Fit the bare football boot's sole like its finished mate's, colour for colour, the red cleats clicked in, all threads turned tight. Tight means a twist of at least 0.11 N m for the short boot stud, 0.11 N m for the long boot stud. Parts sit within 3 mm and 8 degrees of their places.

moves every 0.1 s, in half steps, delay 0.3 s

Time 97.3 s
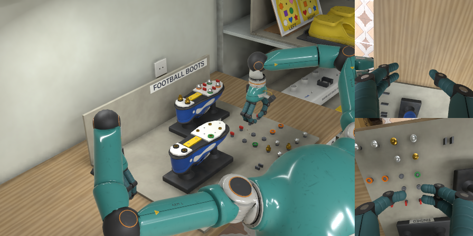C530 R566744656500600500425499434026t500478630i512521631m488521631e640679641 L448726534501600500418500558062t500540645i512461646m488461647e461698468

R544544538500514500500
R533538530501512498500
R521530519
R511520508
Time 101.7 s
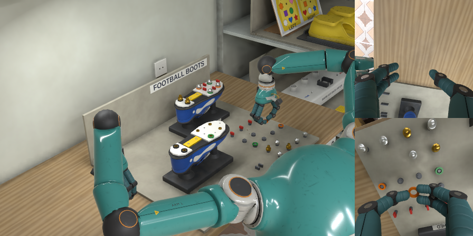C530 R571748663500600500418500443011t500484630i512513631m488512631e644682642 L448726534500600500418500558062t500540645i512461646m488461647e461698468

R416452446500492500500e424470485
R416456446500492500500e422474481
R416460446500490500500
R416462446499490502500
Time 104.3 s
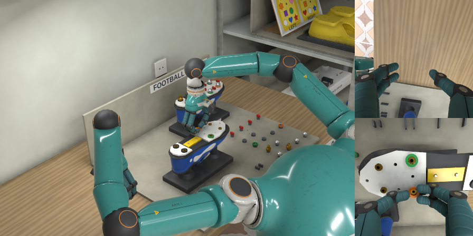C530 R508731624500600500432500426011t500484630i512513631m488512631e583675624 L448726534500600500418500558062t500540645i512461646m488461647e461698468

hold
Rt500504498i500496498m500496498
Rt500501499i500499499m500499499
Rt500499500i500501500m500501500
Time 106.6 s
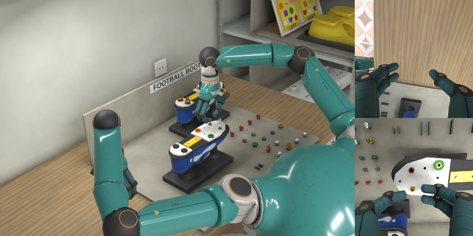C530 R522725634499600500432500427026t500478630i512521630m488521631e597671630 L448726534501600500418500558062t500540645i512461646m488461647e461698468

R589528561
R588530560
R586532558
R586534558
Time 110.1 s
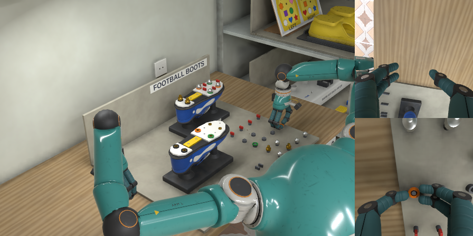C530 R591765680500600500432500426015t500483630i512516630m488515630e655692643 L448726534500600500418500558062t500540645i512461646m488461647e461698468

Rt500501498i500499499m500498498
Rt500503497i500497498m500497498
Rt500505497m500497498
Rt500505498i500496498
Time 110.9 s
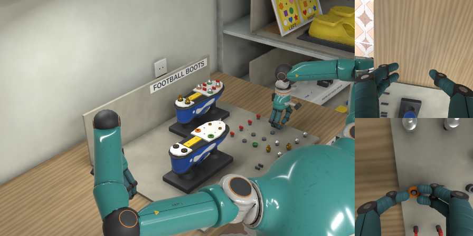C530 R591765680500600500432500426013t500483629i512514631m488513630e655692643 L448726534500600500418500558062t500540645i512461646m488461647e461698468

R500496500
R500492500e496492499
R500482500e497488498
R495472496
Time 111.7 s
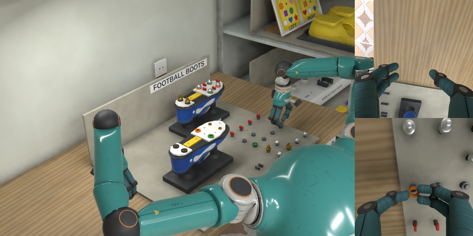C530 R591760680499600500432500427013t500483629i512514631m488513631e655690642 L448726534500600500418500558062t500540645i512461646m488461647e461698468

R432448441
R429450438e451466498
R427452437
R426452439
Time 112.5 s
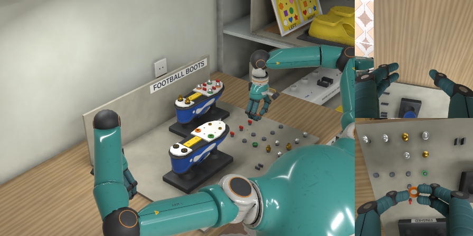C530 R562738654500600500432500426013t500483629i512514631m488513631e636677641 L448726534500600500418500558062t500540645i512461646m488461647e461698468

R424464435
R424468435
R427476437
R435486443
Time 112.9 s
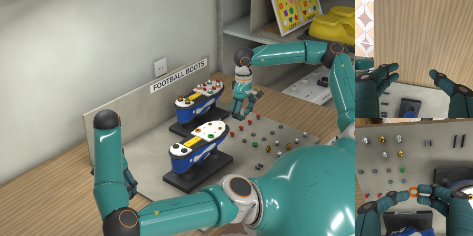C530 R547730642500600500432500426013t500483629i512514631m488513631e625672639 L448726534500600500418500558062t500540645i512461646m488461647e461698468

R448500456
R463512466
R479518481
R490520493
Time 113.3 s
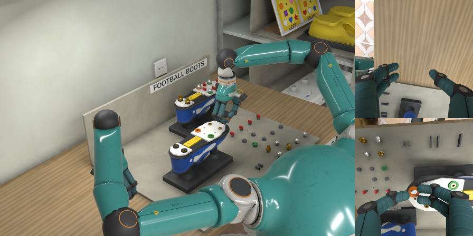C530 R531726628500600500432500427013t500483629i512514631m488513631e606669633 L448726534500600500418500558062t500540645i512461646m488461647e461698468

R497512498
R500504500
hold
hold
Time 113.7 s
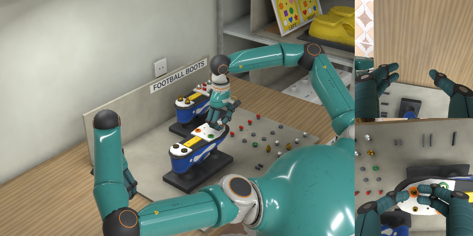C530 R528730625500600500432500427013t500483629i512514631m488513631e603670632 L448726534500600500418500558062t500540645i512461646m488461647e461698468

R500500500
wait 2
R495502504
R491506508
R494506508
R498506503
R500506500
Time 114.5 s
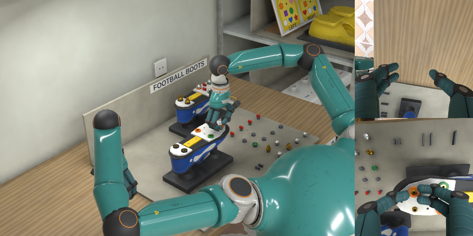C530 R528730626500600500432500427013t500483629i512514631m488513631e603670632 L448726534500600500418500558062t500540645i512461646m488461647e461698468

R500506500
hold
R500502500
hold
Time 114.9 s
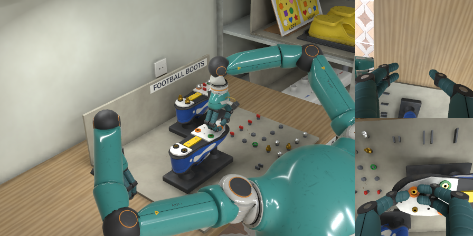C530 R527732626500600500432500427013t500483629i512514631m488513631e602671633 L448726534500600500418500558062t500540645i512461646m488461647e461698468

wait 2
Rt500502499i500498499m500498499
Rt500499500i500499500m500499500
Rt500498500i500502500m500502500
Rt500497500i500503500m500503500
Rt500496500i500506500m500507500
Rm500506500
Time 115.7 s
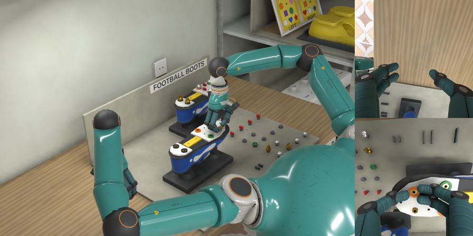C530 R527732626500600500432500427013t500483629i512514631m488512631e602671633 L448726534500600500418500558062t500540645i512461646m488461647e461698468

hold
hold
hold
hold
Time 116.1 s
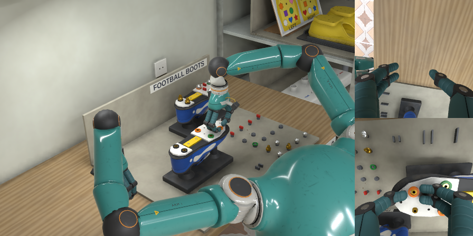C530 R527732626500600500432500427022t500479629i512519631m488518631e602671633 L448726534500600500418500558062t500540645i512461646m488461647e461698468

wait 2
R500484500t500499500i500501500m500501500
R505470504
R523466515m500501500
R545472530
R569492545e567494518
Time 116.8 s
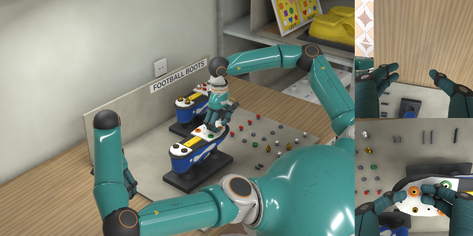C530 R527730626500600500432500426025t500478629i512520631m488520631e603670632 L448726534500600500418500558062t500540645i512461646m488461647e461698468

R583516553
R584536554
R578552552
R569564545
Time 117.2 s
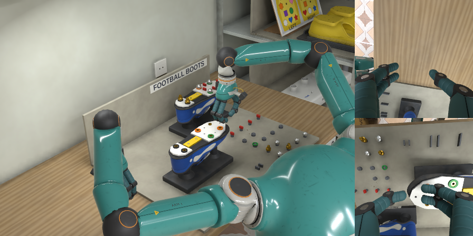C530 R538726634499600500432500427026t500478629i512521631m488521631e616669636 L448726534500600500418500558062t500540645i512461646m488461647e461698468

R561576539
R545580530
R531578521
R519568512e510518507
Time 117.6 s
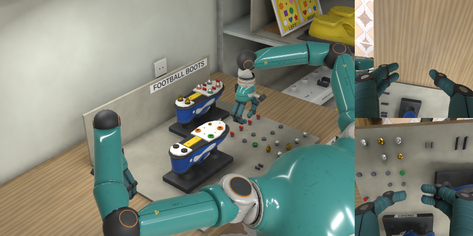C530 R553736644500600500432500427026t500478629i512521631m488521631e629674640 L448726534501600500418500558062t500540645i512461646m488461647e461698468

R511556506e501514506
R503540502
R502526501
R500512500
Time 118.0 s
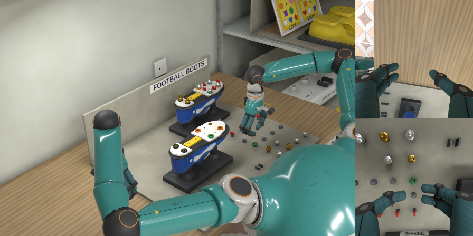C530 R561754649500600500432500426026t500478629i512521631m488521631e635682643 L448726534500600500418500558062t500540645i512461646m488461647e461698468

hold
hold
hold
hold
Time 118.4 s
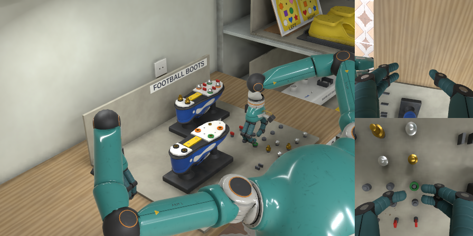C530 R562759649500600500432500426026t500478629i512521631m488521631e635683644 L448726534500600500418500558062t500540645i512461646m488461647e461698468

R500518497
R501534496
R502530497
R501516498
R500506500
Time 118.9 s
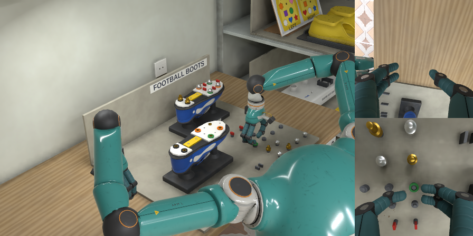C530 R561763648500600500432500427026t500478629i512521631m488521631e634684645 L448726534500600500418500558062t500540645i512461646m488461647e461698468

R500504500
hold
hold
hold
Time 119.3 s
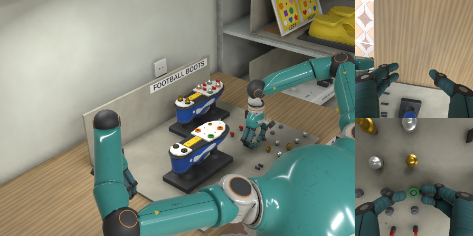C530 R562765648500600500432500426026t500478629i512521631m488521631e634685645 L448726534500600500418500558062t500540645i512461646m488461647e461698468

Rt500505500i500495500m500495500
hold
Rt500505500i500495500m500495500
Rt500503500i500495500m500495500
Rt500502500i500495500m500495500
Rt500503500i500495500m500495500
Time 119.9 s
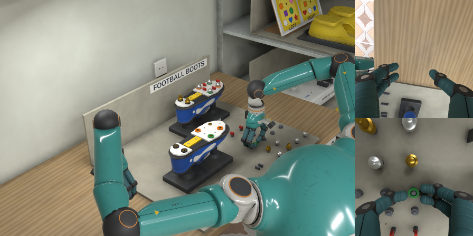C530 R562765648500600500432500426018t500482629i512517631m488517631e634685645 L448726534500600500418500558062t500540645i512461646m488461647e461698468

Rt500499499i500499499m500499499
Rt500501498i500498498m500498498
Rt500504497i500497497m500497497
Rm500497498
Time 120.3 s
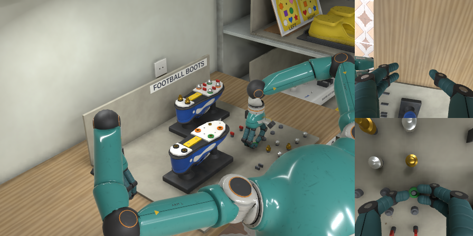C530 R562765648500600500432500426013t500483630i512514631m488514632e634685645 L448726534500600500418500558062t500540645i512461646m488461647e461698468

Rt500505498
Rt500506498i500496499m500496499
hold
Rm500495498
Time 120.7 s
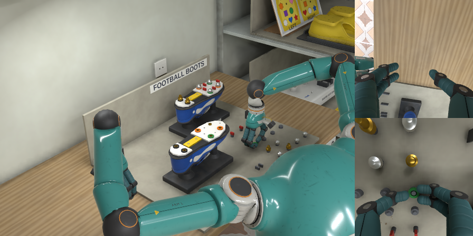C530 R562765648500600500432500426013t500483629i512513630m488513630e634685645 L448726534500600500418500558062t500540645i512461646m488461647e461698468

hold
R500498500
R500496500
R500486500
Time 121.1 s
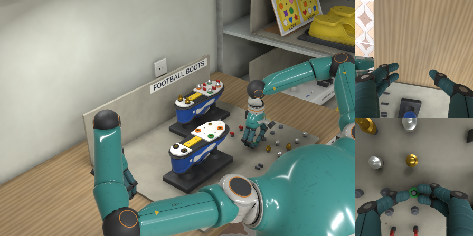C530 R562765648500600500432500426013t500484629i512514631m488514631e634685645 L448726534500600500418500558062t500540645i512461646m488461647e461698468

R500474500
R496454499
R490434497
R480420493
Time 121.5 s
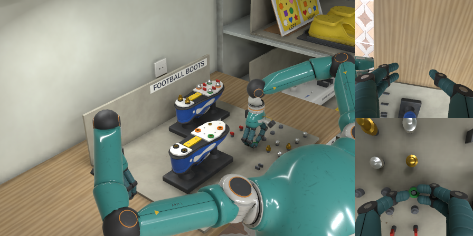C530 R562763648500600500432500426013t500483630i512513631m488514631e635684645 L448726534500600500418500558062t500540645i512461646m488461647e461698468

R468416489e472462484
R455416483
R444422478
R434430475
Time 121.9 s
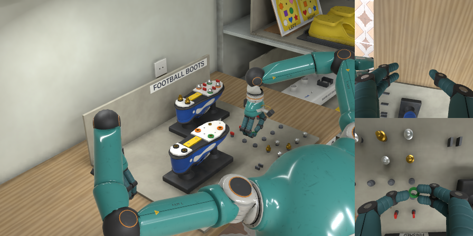C530 R559748647499600500432500427013t500483630i512513631m488514631e632678642 L448726534500600500418500558062t500540645i512461646m488461647e461698468

R427438474
R423448472
R417458470
R417474470
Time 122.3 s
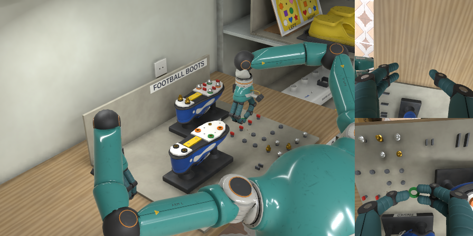C530 R548733643500600500432500426013t500483630i512513631m488514631e623673639 L448726534500600500418500558062t500540645i512461646m488461647e461698468

R423492472
R440510479
R458524486
R476528492
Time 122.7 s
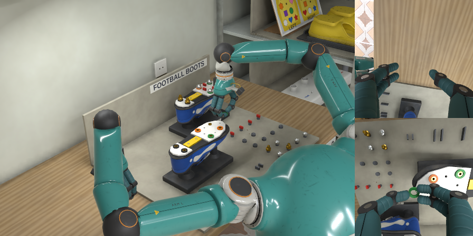C530 R528724636500600500432500426013t500483630i512513631m488514631e601670632 L448726534500600500418500558062t500540645i512461646m488461647e461698468

R490526497
R498516499
hold
R500502500
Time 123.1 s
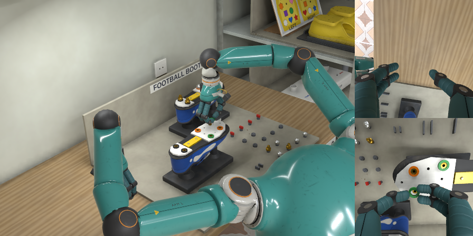C530 R520728633500600500432500427013t500483630i512513631m488514631e595673631 L448726534500600500418500558062t500540645i512461646m488461647e461698468

hold
hold
hold
R496502505
R491506508
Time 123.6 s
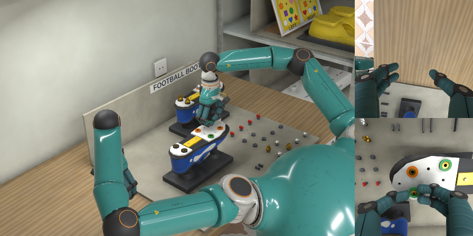C530 R520730633500600500432500426013t500483630i512513631m488514631e595673631 L448726534500600500418500558062t500540645i512461646m488461647e461698468

R494508505
R498506503
R500504500
R500504500
R500504500
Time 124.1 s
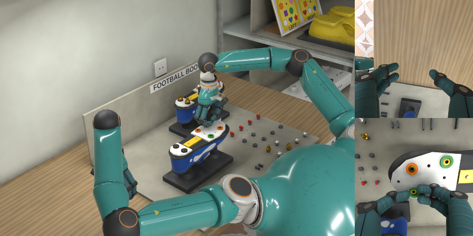C530 R519731634500600500432500426013t500483630i512513631m488514631e594674631 L448726534500600500418500558062t500540645i512461646m488461647e461698468

hold
hold
Rt500503499i500498499m500497499
Rt500500501i500499500m500499500
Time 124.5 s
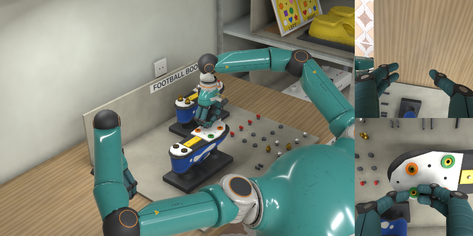C530 R519732634500600500432500426013t500483630i512513631m488514631e594675631 L448726534500600500418500558062t500540645i512461646m488461647e461698468

Rt500498500i500502500m500502500
Rt500497500i500503500m500503500
Rt500495500i500505500m500505500
Ri500506500m500505500
Rt500498500
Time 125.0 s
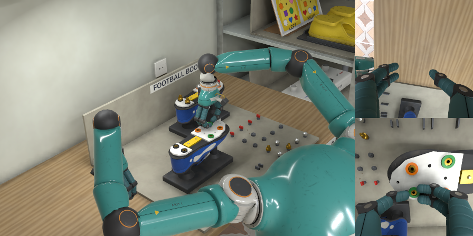C530 R519732634500600500432500426015t500482630i512514631m488514631e594675631 L448726534500600500418500558062t500540645i512461646m488461647e461698468

Rm500502499
hold
hold
hold
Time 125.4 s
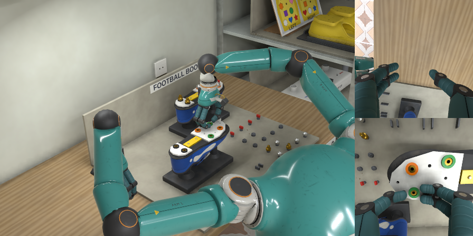C530 R519732634500600500432500426024t500478630i512520631m488520631e594675631 L448726534500600500418500558062t500540645i512461646m488461647e461698468

Ri500500499
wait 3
R500496500
R500490500
R500480500
R500474500
R501474498
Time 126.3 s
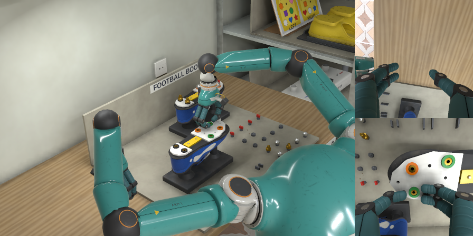C530 R519731634500600500432500427025t500478630i512520630m488520630e594675631 L448726534500600500418500558062t500540645i512461646m488461647e461698468

R500478500
R500486500
hold
hold
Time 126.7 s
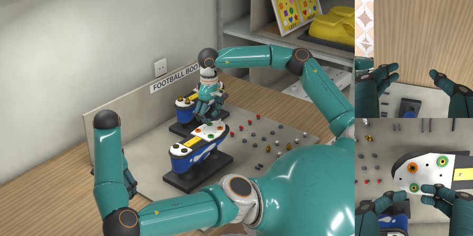C530 R519726634500600500432500426025t500478630i512520630m488520630e594673630 L448726534500600500418500558062t500540645i512461646m488461647e461698468

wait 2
Ri500500501
Rt500494506i500506506m500506506
Rt500478515i500522515m500523515
Rt500461516i500541516m500541516
Rt500460510i500545509m500545509
Rt500470501
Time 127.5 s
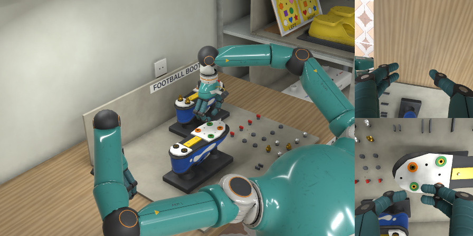C530 R519725634500600500432500426027t500477631i512522632m488521632e594672630 L448726534500600500418500558062t500540645i512461646m488461647e461698468

Rt500483498i500514498m500515498
Rt500492498i500504499
hold
Rt500504500i500497500m500496500
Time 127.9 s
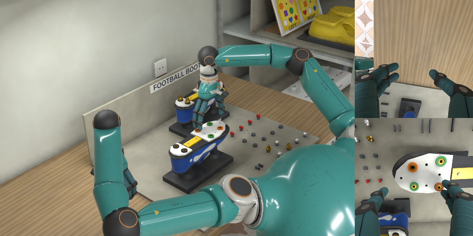C530 R519725634500600500432500426120t500433648i512570648m488569648e594672630 L448726534500600500418500558062t500540645i512461646m488461647e461698468

R500494500t500512500i500488500m500488500
R500486500500498500500t500511500
R500480500500490500500t500509499i500490499m500490499
R504480501500478500500t500507499i500490499m500489499
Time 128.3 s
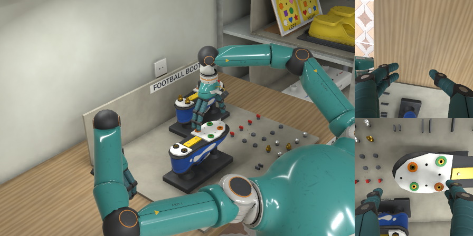C530 R519725634500600500432500426125t500428646i512571647m488570647e594672630 L448726534500600500418500558062t500540645i512461646m488461647e461698468

R515486504500452500500t500506500i500489500m500489500e510494503
R525492507500428500500t500506500i500488500m500488500
R537500508500414500500t500507500i500488500m500487500
R543506510498406499500t500508500i500488500m500488500
